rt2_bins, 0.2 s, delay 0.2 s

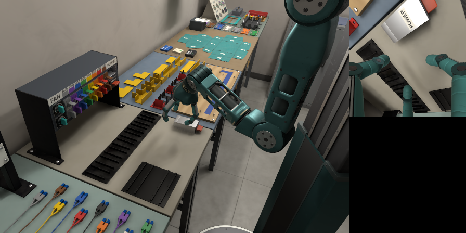R 311 -274 101, 22 -13 -97, -2 99 -14, 74, tips 0 -45 153, 39 23 152, -40 23 152. Base. Camera 395 551 684, -8 -81 -58, -100 4 7

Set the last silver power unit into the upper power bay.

0 105 116 121 131 132 135 126 128 128 128 128 128 128 128 128 128 128 128 128
